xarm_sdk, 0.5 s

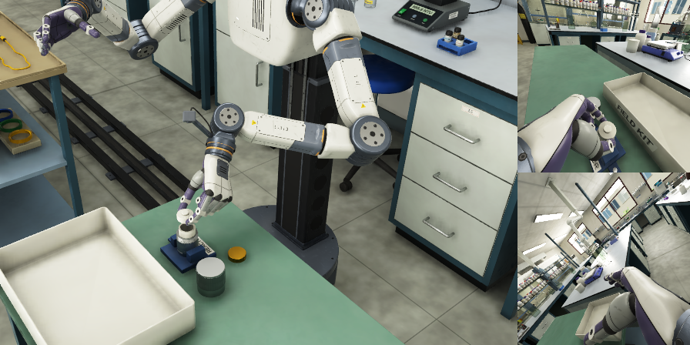R 613 -57 1171, 10 98 -15, 99 -9 7, 96, tips 15 -12 123, 21 106 124, 4 106 125, -13 107 122, -28 104 102. L 584 369 908, 63 -14 -76, -22 -98 0, 19, tips 15 -22 124, 15 -66 125, 7 -45 63, -10 -42 57, -22 -42 51. Camera 1098 1234 1710, -52 -64 -57, -78 62 2
right.set_servo_cartesian([613.0, -57.2, 1170.6, 153.7, -80.3, 111.0])
right.set_gripper_position(850)
right.move_thumb(14.9, -12.0, 123.1)
right.move_index(21.1, 105.6, 124.2)
right.move_middle(3.9, 106.3, 125.3)
right.move_ring(-12.5, 106.7, 121.6)
right.move_little(-28.1, 104.3, 102.2)
left.set_servo_cartesian([583.8, 369.2, 908.2, 180.0, -40.4, -12.5])
left.set_gripper_position(168)
left.move_thumb(15.0, -21.5, 124.3)
left.move_index(14.8, -66.2, 125.4)
left.move_middle(6.7, -44.7, 62.5)
left.move_ring(-10.3, -41.7, 56.6)
left.move_little(-21.9, -41.8, 51.3)

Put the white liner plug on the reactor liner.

right.set_servo_cartesian([613.0, -57.4, 1170.6, 153.7, -80.3, 110.9])
left.set_servo_cartesian([584.9, 374.9, 901.6, 180.0, -40.4, -13.0])
left.set_gripper_position(31)
left.move_thumb(16.9, -42.4, 119.3)
left.move_index(18.1, -45.3, 118.5)
left.move_middle(6.7, -44.7, 62.4)
left.move_ring(-10.6, -41.7, 56.7)
left.move_little(-21.2, -40.9, 51.8)
